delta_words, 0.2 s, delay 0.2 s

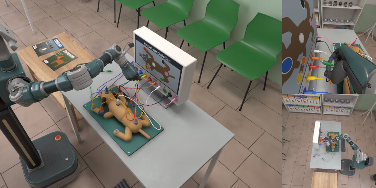R -4 1027 1075, 48 85 23, 39 3 -92, 2, tips 18 34 106, 18 57 108, 6 46 62, -10 43 55, -22 42 50. Base. Camera 1209, 0 74 67, 100 0 0

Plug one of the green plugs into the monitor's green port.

R right 77 down 10 near 67 tipaway 2 ccw 10 tipright 1 close 2t503523485i505480485m500500501r500500500l500500500 B500500500
